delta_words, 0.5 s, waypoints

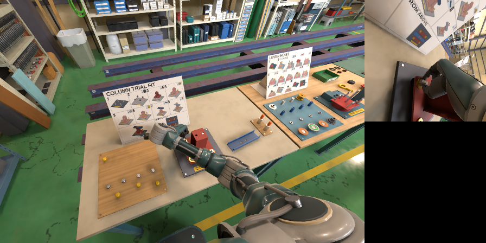R 6 638 417, 46 88 -9, 20 0 98, 2, tips 7 36 122, 16 61 125, 7 45 63, -10 43 56, -22 42 51. Base. Head -20 49. Camera 1557, 0 76 65, 100 0 0

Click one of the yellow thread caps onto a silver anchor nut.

R right 2 down 2 near 2 tipaway 0 open 12t504488502i499509500m500498503r500499504l500499503 B500500500
